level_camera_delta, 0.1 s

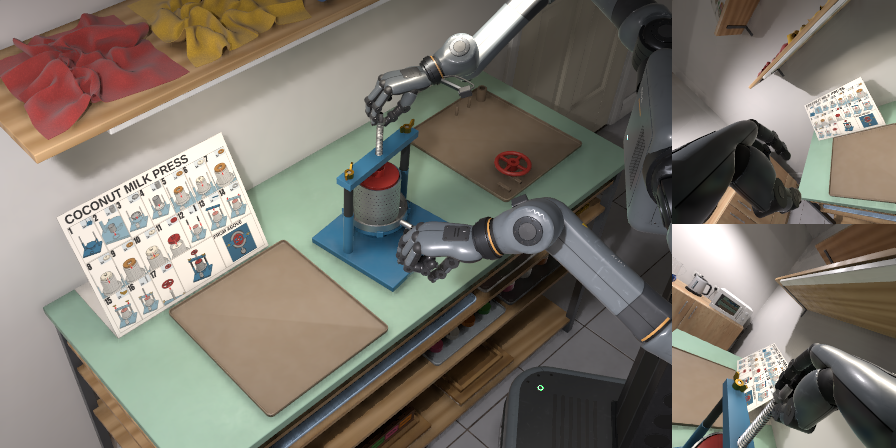R 95 1106 1444, -46 88 -15, -84 -48 -24, 14, tips 14 30 124, 25 62 125, 6 59 123, -13 40 59. L 133 1004 912, -33 94 7, 92 34 -20, 24, tips 17 -18 124, 26 -74 125, 6 -44 75, -13 -40 66. Base. Camera 2236, 0 70 71, 100 0 0

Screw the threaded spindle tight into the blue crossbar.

R500499497501540500486t505512497i500495498m500498499r500501498 L500501498500500500501t500501500i499500500m500500500r500500500 B500500500
